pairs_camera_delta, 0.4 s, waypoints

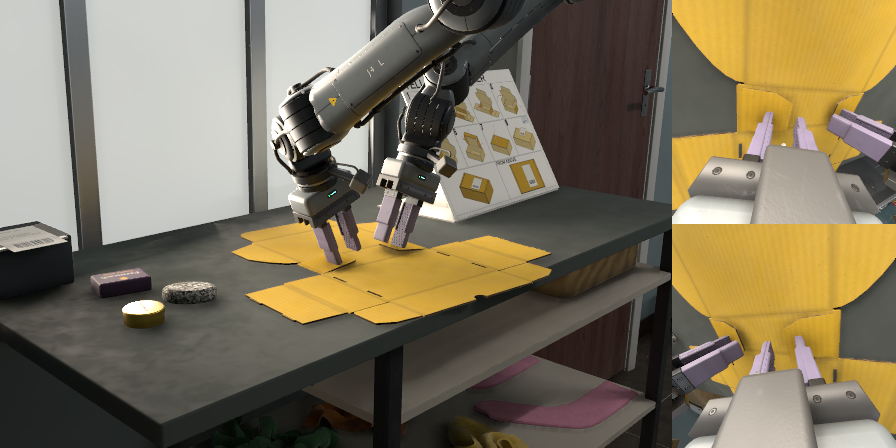R 92 21 1319, -31 95 0, 72 23 65, 32. L 11 39 1253, 30 83 47, 72 -51 46, 31. Base. Camera 384, 1 -97 -25

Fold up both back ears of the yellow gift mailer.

R: position x=+3 y=-23 z=-7 rotation rx=+1.2 ry=+0.4 rz=-1.5 grip=+8 | L: position x=+0 y=-23 z=-8 rotation rx=-1.2 ry=-0.4 rz=+1.4 grip=+9 | base forward=+0 left=+0 turn_left=+0.0
